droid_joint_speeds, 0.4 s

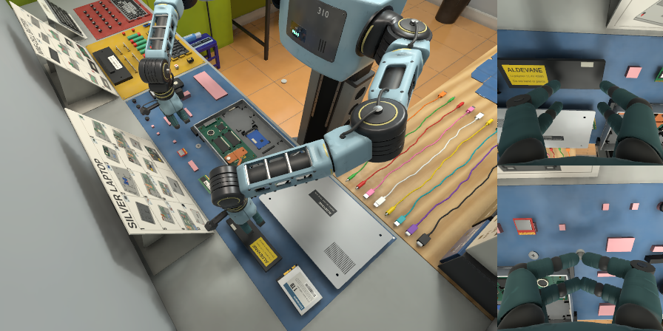R joints 90 39 -106 85 -87 76 -42, 512 -196 53, -6 -1 -100, -3 -100 1, 2, tips 19 -8 109, 19 10 110, -19 6 108, -19 -6 108. L joints 91 32 -110 64 -75 81 -60, 548 233 62, -17 0 -98, 0 -100 0, 54, tips 18 35 131, 19 -35 131, -19 -35 131, -19 35 131. Torso joints 686. Base. Camera 703 467 750, -33 -44 -84, -78 62 -2

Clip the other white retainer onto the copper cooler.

[0.09, -0.39, -0.08, 0.40, -0.01, -0.08, 0.77, 1.00, 0.000, 0.000, 0.000, 0.000, 0.000, 0.000, 0.000, 0.000, 0.000, 0.000, 0.000, 0.000, 0.02, 0.01, 0.00, 0.02, 0.00, 0.02, 0.01, 0.51, 0.000, 0.000, 0.000, 0.000, 0.000, 0.000, 0.000, 0.000, 0.000, 0.000, 0.000, 0.000, -0.011, 0.000, 0.000, 0.000]
